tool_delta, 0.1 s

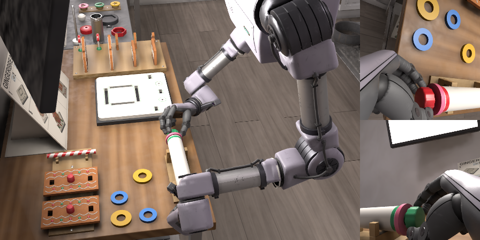R -19 1010 1243, -20 38 -90, -74 -67 -11, 32, tips 15 23 124, 23 70 125, 5 70 125, -11 40 60, -27 37 55. L 21 1011 951, 29 29 91, 56 -82 9, 32, tips 15 -23 124, 22 -70 125, 5 -69 125, -11 -40 61, -27 -38 56. Base. Camera 1926, 0 61 79, 100 0 0

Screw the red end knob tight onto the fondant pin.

R501499499521499535485t501511498i500495499m500495498r500501498l500501498 L498502501521500535485t501487497i499506499m500506498r500500497l500500498 B500500500
